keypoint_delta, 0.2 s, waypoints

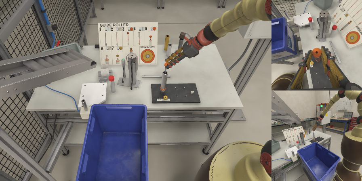R 177 711 818, -60 79 13, 23 2 97, 32. Base. Camera 976, -1 75 66, 100 1 0

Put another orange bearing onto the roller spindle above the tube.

R493506500507500531493499470 B500500500
